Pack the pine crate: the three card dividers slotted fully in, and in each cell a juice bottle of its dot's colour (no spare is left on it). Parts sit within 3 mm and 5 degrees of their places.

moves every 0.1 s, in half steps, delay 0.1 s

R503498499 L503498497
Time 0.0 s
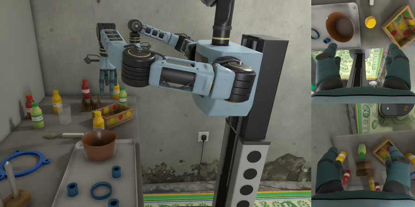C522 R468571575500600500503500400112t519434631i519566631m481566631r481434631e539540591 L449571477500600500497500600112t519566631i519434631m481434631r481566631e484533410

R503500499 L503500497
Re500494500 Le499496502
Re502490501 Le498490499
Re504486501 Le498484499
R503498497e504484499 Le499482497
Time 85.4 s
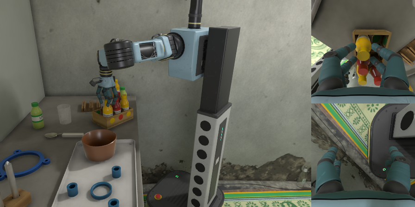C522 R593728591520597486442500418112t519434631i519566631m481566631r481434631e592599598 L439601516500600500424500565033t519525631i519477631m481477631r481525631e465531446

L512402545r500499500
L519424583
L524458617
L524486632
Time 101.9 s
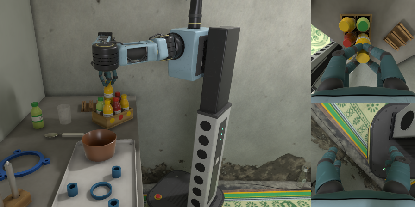C522 R593728591520597486442500418112t519434631i519566631m481566631r481434631e593599598 L437585535500600500425500566000t519506630i519493631m481492631r481508631e451536460

L506534502
L504540501
L503554499
L502566501
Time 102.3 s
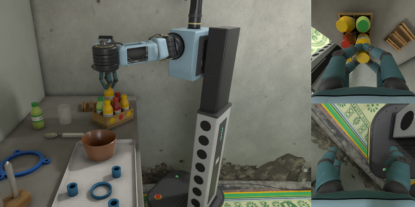C522 R593728591520597486442500418112t519434631i519566631m481566631r481434631e593599598 L437590535500600501425500566000t519506630i519493631m481492631r481508631e451537460

L503570499
L502562501
L503544499
L502524501
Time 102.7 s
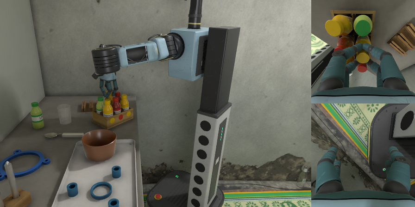C522 R593728591520597486442500418112t519434631i519566631m481566631r481434631e593599598 L437601535501600501425500566000t519506630i519493631m481492631r481508631e451539460

L503510499
hold
hold
Lr500492497
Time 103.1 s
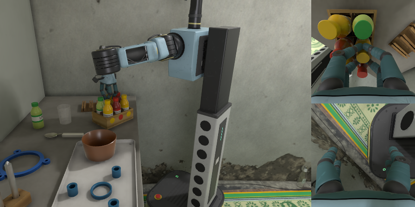C522 R593728591520597486442500418112t519434631i519566631m481566631r481434631e593599598 L437604535500600501425499566000t519506630i519493631m481492631r481508631e451540460

L502500501500498500500t500504500i500498499m500499499r500501499
Lt500518502i500482501m500483501r500517501
L502500501t500528501i500472501m500473500r500528500
Li500471500m500472500r500526500
L502496501t500516499i500482499m500482499
